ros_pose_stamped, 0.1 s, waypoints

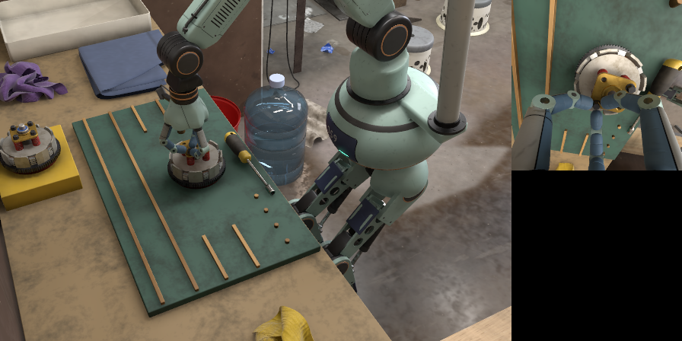R 480 34 104, 0 0 -100, -97 24 0, 14, tips 0 -15 132, 13 8 133, -14 7 133. Base. Camera 785 989 940, -33 -67 -67, -90 44 0
pose: {position: {x: 0.4800, y: 0.0336, z: 0.1041}, orientation: {x: 0.617, y: -0.787, z: 0.000, w: 0.003}}
gripper: {position: 0.0145}
thumb: {thumb_x: 0.0000, thumb_y: -0.0149, thumb_z: 0.1320}
index: {index_x: 0.0131, index_y: 0.0078, index_z: 0.1329}
middle: {middle_x: -0.0138, middle_y: 0.0073, middle_z: 0.1325}
base: {forward: 0.0000, left: 0.0000, turn_left: 0.000}

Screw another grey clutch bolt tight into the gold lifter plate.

pose: {position: {x: 0.4800, y: 0.0341, z: 0.1036}, orientation: {x: 0.620, y: -0.784, z: 0.000, w: 0.002}}
gripper: {position: 0.0083}
thumb: {thumb_x: 0.0000, thumb_y: -0.0109, thumb_z: 0.1330}
index: {index_x: 0.0081, index_y: 0.0048, index_z: 0.1329}
middle: {middle_x: -0.0088, middle_y: 0.0053, middle_z: 0.1325}
base: {forward: -0.0001, left: 0.0000, turn_left: 0.000}
